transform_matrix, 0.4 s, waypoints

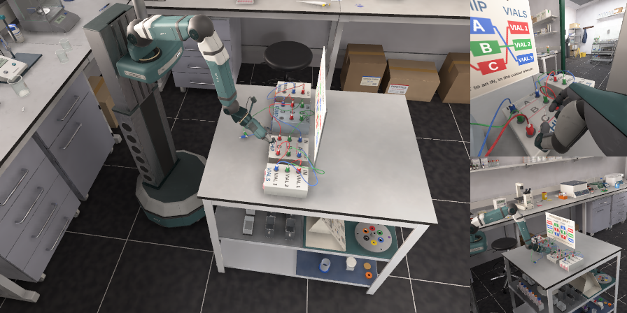R 691 -29 81, 56 46 -69, 65 -76 2, 15, tips 17 26 106, 17 68 108, 6 44 74. Base. Camera 1007 -1030 1173, -30 58 -76, 91 41 -5
matrix: 0.516 0.649 0.559 0.691 0.455 -0.760 0.463 -0.029 0.726 0.016 -0.688 0.081; gripper: 0.015; thumb: 0.017 0.026 0.106; index: 0.017 0.068 0.108; middle: 0.006 0.044 0.074
base: 0.000 0.000 0.000

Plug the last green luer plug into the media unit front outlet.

matrix: 0.487 0.757 0.435 0.656 0.666 -0.644 0.376 -0.031 0.565 0.107 -0.818 0.099; gripper: 0.012; thumb: 0.017 0.027 0.106; index: 0.017 0.067 0.107
